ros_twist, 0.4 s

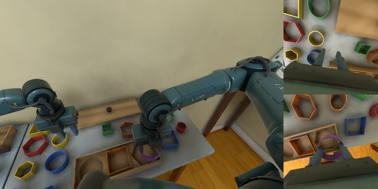R 293 -119 80, 0 1 -100, -4 -100 -1, 53. L 441 153 77, 2 -1 -100, -5 -100 1, 35. Base. Camera 109 -27 503, 71 -24 -66, -32 -95 0

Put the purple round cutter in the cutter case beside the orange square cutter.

right_twist: {linear: {x: 0.014, y: 0.237, z: 0.001}, angular: {x: 0.01, y: 0.01, z: -0.05}}
right_gripper: {position: 0.057}
left_twist: {linear: {x: 0.139, y: 0.165, z: 0.001}, angular: {x: -0.01, y: -0.02, z: -0.05}}
left_gripper: {position: 0.035}
cmd_vel: {linear: {x: 0.000, y: 0.000}, angular: {z: 0.000}}
